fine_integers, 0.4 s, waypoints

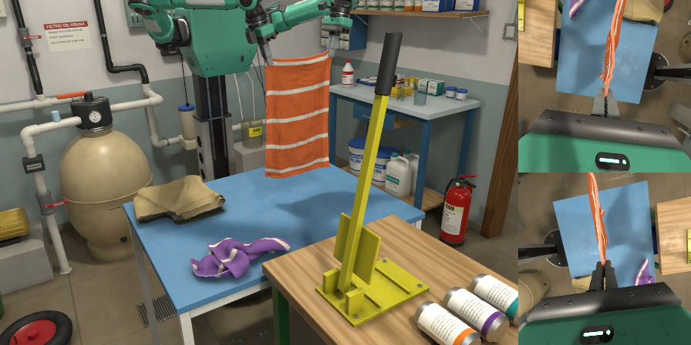R 688 -96 1362, 0 27 -96, 100 -1 0, 4. L 691 154 1360, 0 -27 -96, -100 1 -1, 3. Base. Camera 1905 -784 1586, -81 42 -41, 48 88 -5
68828,-9575,136224,-20809,-20651,-2864,433,69141,15437,135994,20700,-20850,2910,289,0,0,0

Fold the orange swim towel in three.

71062,-9658,135724,-20786,-20697,-2877,664,71376,15355,135494,20721,-20829,2913,0,-5,43,2
